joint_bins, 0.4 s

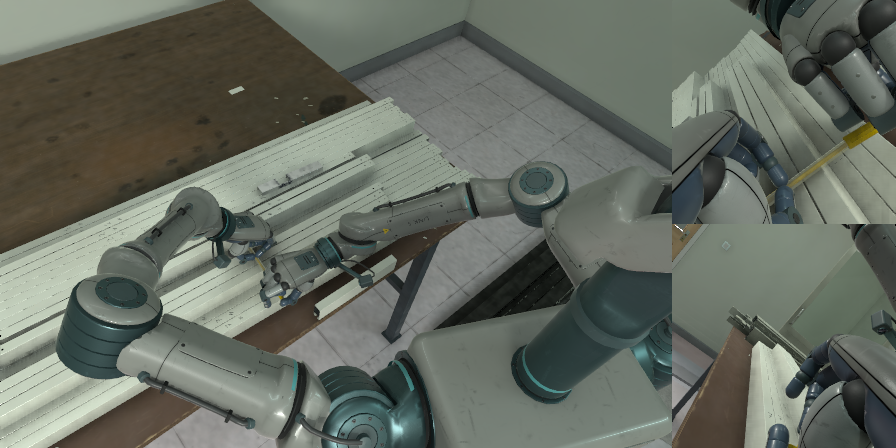R joints 92 5 58 83 34 -37 -113, 380 250 83, -18 55 -81, -26 77 58, 11, tips 17 27 104, 17 69 106, 6 36 86, -8 32 79, -18 32 70. L joints 132 61 22 99 -18 -47 -64, 503 265 78, 0 0 -100, -35 94 0, 0, tips 17 -39 104, 20 -53 103, 7 -33 71, -8 -29 64, -17 -30 57. Torso joints 830. Camera -87 322 950, 58 -22 -78, -24 -97 9

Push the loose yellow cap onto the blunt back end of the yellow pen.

128 116 124 106 136 114 136 30 128 128 128 128 128 128 128 128 128 128 128 128 128 128 128 125 129 130 127 126 128 128 0 128 128 128 128 128 128 128 128 128 128 128 128 128 128 128 130
